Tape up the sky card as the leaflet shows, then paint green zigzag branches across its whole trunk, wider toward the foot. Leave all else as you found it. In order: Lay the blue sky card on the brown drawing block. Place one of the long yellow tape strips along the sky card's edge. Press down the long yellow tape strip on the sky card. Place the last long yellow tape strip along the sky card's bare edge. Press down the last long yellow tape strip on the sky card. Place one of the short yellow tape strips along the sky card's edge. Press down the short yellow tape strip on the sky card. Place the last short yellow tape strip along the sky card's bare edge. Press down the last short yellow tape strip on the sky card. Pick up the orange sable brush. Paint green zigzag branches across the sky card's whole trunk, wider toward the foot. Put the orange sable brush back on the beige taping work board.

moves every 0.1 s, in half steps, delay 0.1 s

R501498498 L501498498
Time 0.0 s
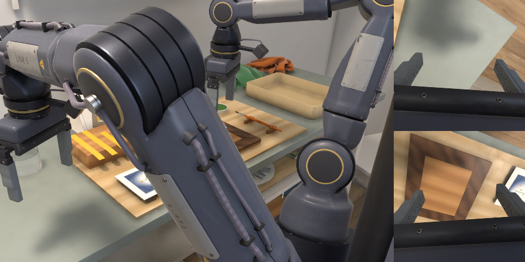C527 R518594463500600500461500408110e591523436 L436598385500600500461500408110e489528329

B500500497
B499502488
R502500499 B499503476
B498505464
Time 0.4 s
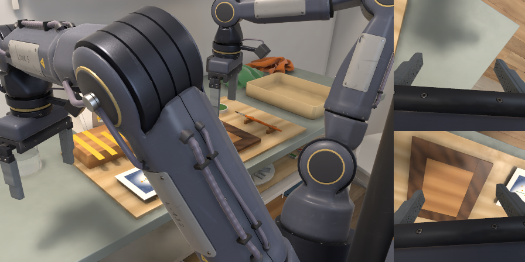C527 R520594463500600500459500409110e592523435 L437598387500600500459500409110e489528329

L502500499 B497506452
B497508441
B497509434
B496510427
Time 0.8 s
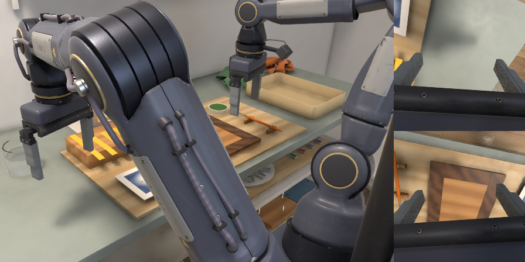C527 R535594466500600500446500416110e601523429 L442598402500600500446500416110e485528337

B496511420
B496511419
B496511416
B496511418
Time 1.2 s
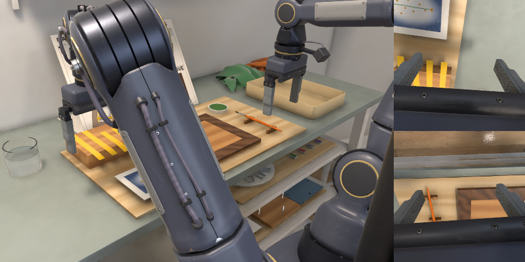C527 R559594465500600500429500430110e614523415 L453598424500600500429500430110e481528350

B496511421
B496510427
B497509435
B497508442
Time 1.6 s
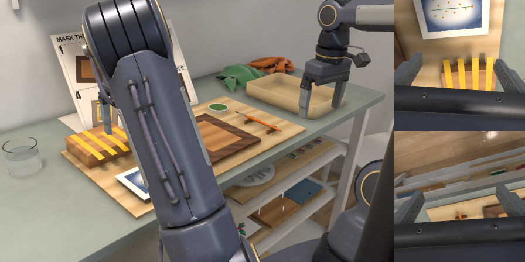C527 R581594459500600500415500447110e624523398 L469598442500600500415500447110e481528364

R499498498 B498506452
B498504464
B499503476
B499502489
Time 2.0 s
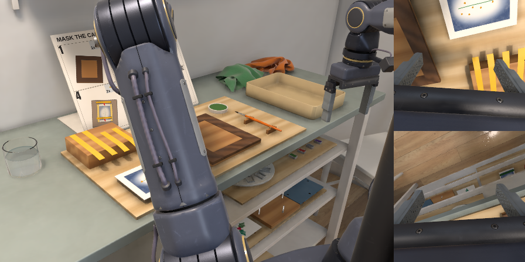C527 R593594454500600500409500458110e629523386 L480598451500600500409500458110e482528373

hold
hold
hold
R485492506496516507500 L502498487503508512460
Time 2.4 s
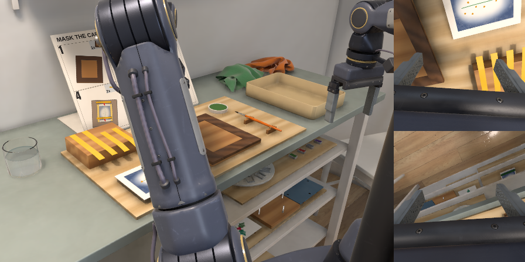C527 R594594453500600500409500459110e629523384 L481598452500600500409500459110e482528374

R469484515489534513500 L503498474505518524460
R453476526481552522500 L507496460509528537460
R441468534475562528500 L510496454509534547500
R434464540471568529500 L511496451511538553460
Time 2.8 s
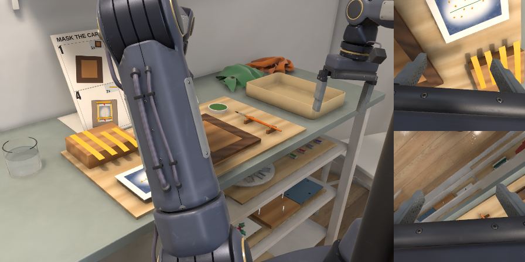C527 R587591457488599492402487485110e627522390 L482598446482598505405484472091e484525368

R434460544467566530500 L511498451511538553460
R437458549465564529500 L511498451511538553460
R441456550463562529500 L513500451511538553460
R446454553460558528500 L515502450511540553471
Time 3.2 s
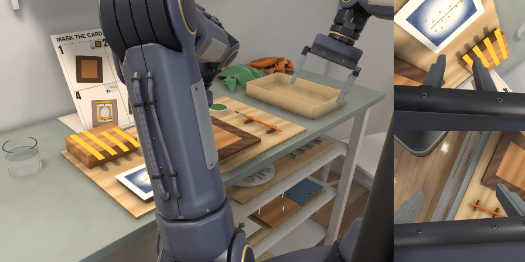C527 R574583467462590481411470535110e622523402 L484598437450584522414450494033e488521356

R453452553458554529500 L515504452511538553500
R458450556456550529500 L516510454511538553500
R465448558454548530500 L518514453511538553500
R473444560451544531500 L520520453509538554500
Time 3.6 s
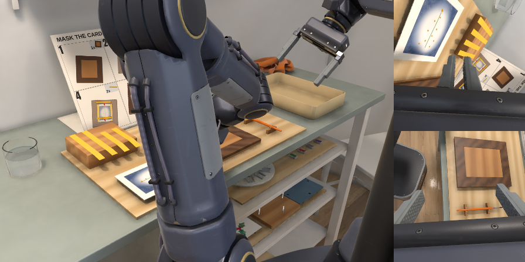C527 R564573478437573474438473574110e617526415 L487599427432558544439421510012e490519349

R482444559452540530500 L520524455510536551500
R493450554456534527500 L520524459509532545500
R498458544461526524500 L517520464507528540500
R502468530472516518500 L513514473506520527500
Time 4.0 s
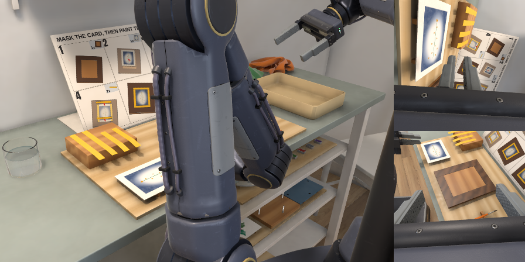C527 R561563490418551473464491593110e615532427 L492604419430531564473405515012e498519355

R502478520481512514500 L509512479504514520500
R500486508491506507500
hold
L497498497500500500500
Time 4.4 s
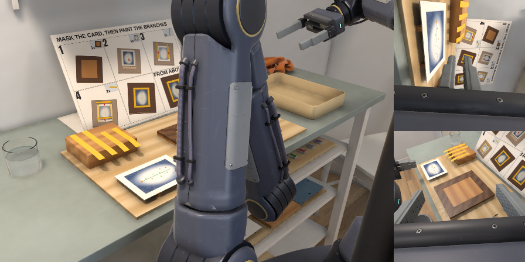C527 R562559494413541473471500596110e616536431 L493606416433521571486402515012e508520363

hold
L499500498
hold
hold
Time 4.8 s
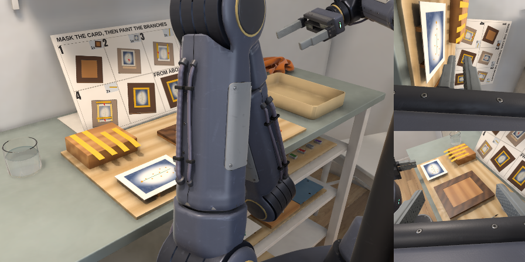C527 R561559494413541473471500596110e616536431 L493606416433521571486402515012e507520363

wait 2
R499498496 L499498496
R498496494 L498498494
hold
R499498496
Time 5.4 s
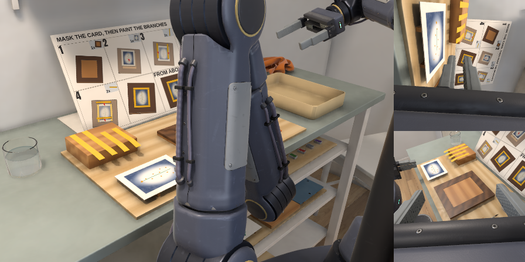C527 R561558494413541473471500596110e616536431 L493606415433521571486402515012e507520363

L499500498
hold
R499502496 L499504498e501506504
R499516496e500518500 L499516498e501518502
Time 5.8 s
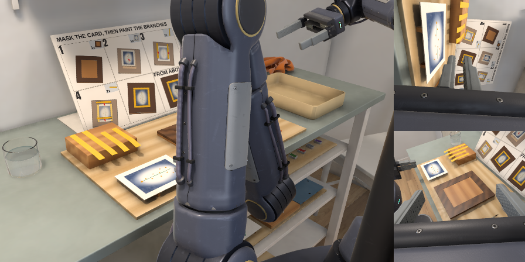C527 R561559494413541473471500596110e616535431 L493606415433521571486402515012e508520363

R499534498e500534500 L499534498e501534504
R499546498e501544502 L499546498e507546509
R499552498e502546499 L499554498e513550515
R499548496e500544500 L499550496e509548510
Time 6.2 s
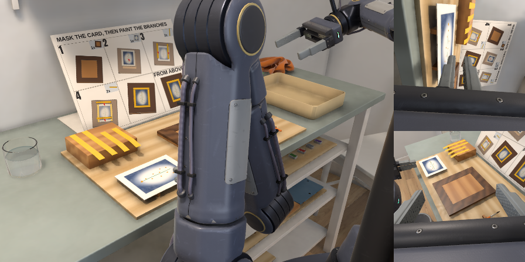C527 R561566494413541473471500596110e616541431 L493614415433521571486402515012e508526364

R499540496e500544500 L499540496e498544499
R499524496e498542501 L499526498e481536478
hold
hold
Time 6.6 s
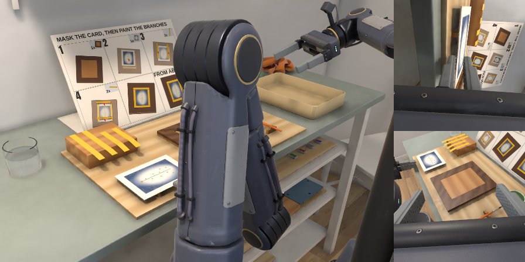C527 R562574494413541473471500596110e616550431 L493621415433521571486402515012e508535364

hold
hold
hold
L491504505
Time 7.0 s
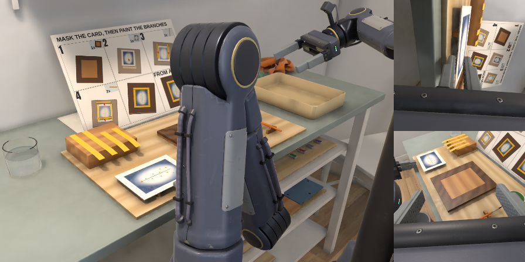C527 R561574494413541473471500596110e616551431 L493621415433521571486402515012e507536363

L482506511
L481504514
L485502513
L486500510
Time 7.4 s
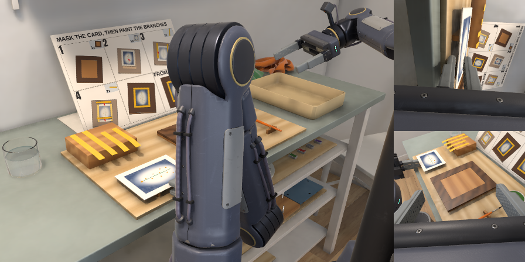C527 R561574494413541473471500596110e616551431 L490622418433521571486402515012e506536365

L488500510
L491500507
L495500504
hold
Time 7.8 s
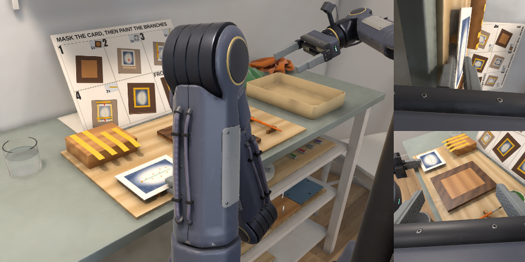C527 R561574494413541473471500596110e616551431 L488622420433521571486402515011e505536365

hold
L498500499
hold
L498500499502500499489
hold
L499500498500500500500
hold
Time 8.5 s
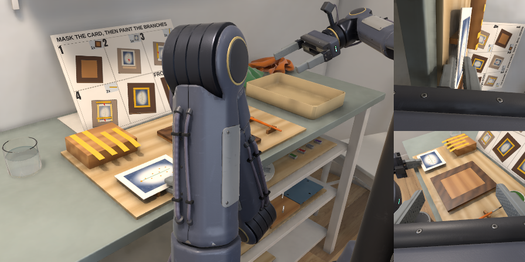C527 R562574494413541473471500596110e616551431 L488622420433520571486402515003e505536366

L499496498
L498484501497500497500
L497468503494500493500
L494448508486502487500
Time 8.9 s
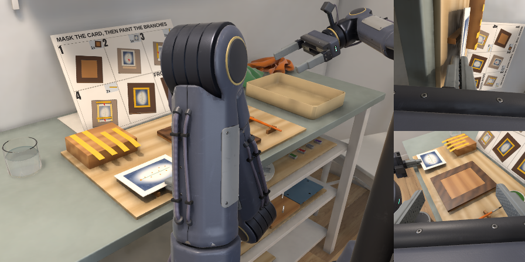C527 R562574494413541473471500596110e616551431 L488622420433520571486402515002e503536364

L494430514478506481500
L496422522470512475500
L503426532460520470500
R499500498 L511432545454530469500
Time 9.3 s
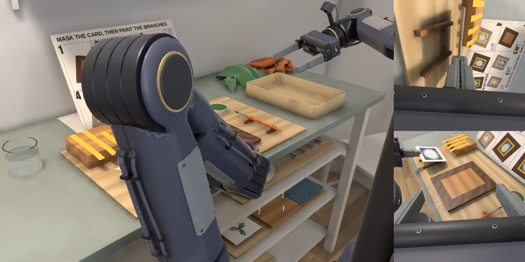C527 R561574494413541473471500596110e616551431 L487608423439539569475408530000e485536336

L515436554454538471500
L522448562460548476500
L528464569470556484500
L534478576481562491500
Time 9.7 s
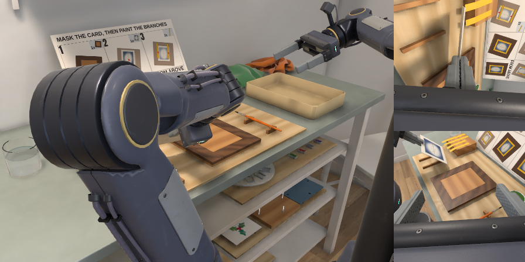C527 R561574494413541473471500596110e616551431 L490596434467570563469429563000e480538326

L537492579491566496500
L537502577498568499500
L537506577500568500500
L538508574502568501500
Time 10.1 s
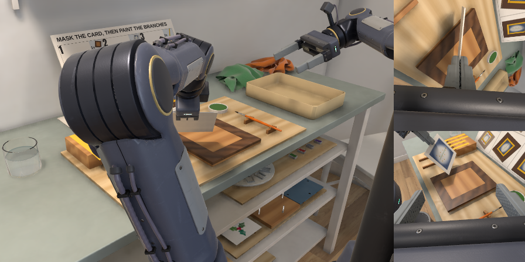C527 R561574494413541473471500596110e616551431 L497593451499577564498436577000e483536337

L540510574502568501500
L537514571506568498500
L533524563510566493500
L521538544522556483500
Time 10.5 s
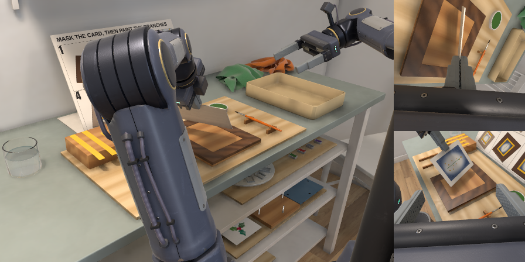C527 R561574494413541473471500596110e616551431 L504594467529576559533435568000e482538355

L507554523535544471500
L495558504537528469500e407552518
L490548495528514473500e393564504
L495532491521508479500e384580496
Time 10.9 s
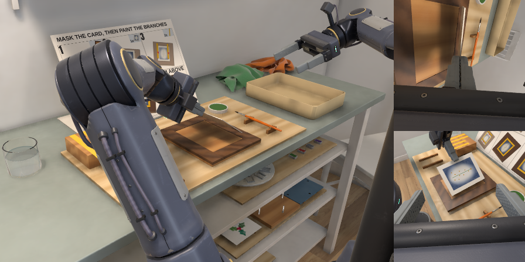C527 R561574494413541473471500596110e616551431 L506604474557557559539418541000e468546364

L493524490518506482500e385592491
L491520490516504483500e396598492
L491518492516504485500e410598492
L496510493511502488500e443572496
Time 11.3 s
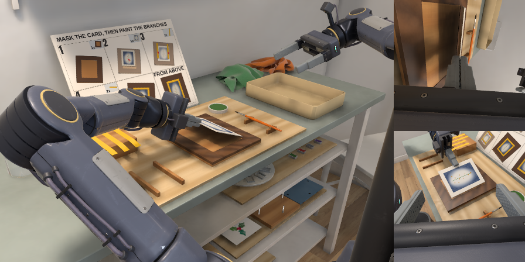C527 R561574494413541473471500596110e616551431 L504610472566541563529409529000e446563363

hold
L501498498502500499500
hold
hold
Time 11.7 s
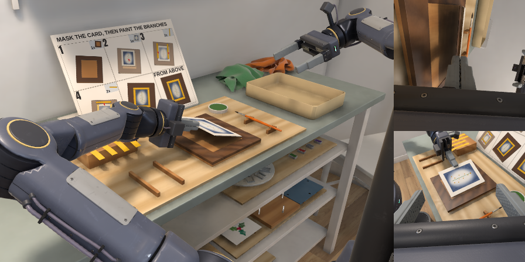C527 R561574494413541473471500596110e616551431 L503611472568534565525406523000e439572362

L504502499
L506506500
L505508503e492518509
L502506501502500499500
